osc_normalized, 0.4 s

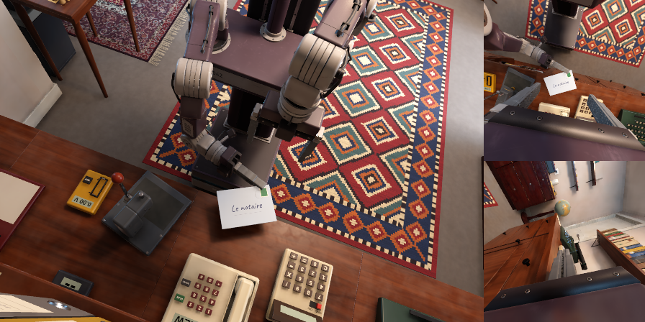R 430 138 68, 28 96 -3, 5 2 100, 2. L 452 129 348, 0 0 -100, 0 100 0, 110. Camera 822 94 948, -45 -4 -89, -33 94 13

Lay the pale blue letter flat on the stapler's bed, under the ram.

[0.053, -0.411, 0.159, -0.027, 0.170, -0.418, 1.00, 0.000, 0.000, 0.000, 0.000, 0.000, 0.000, -1.00]
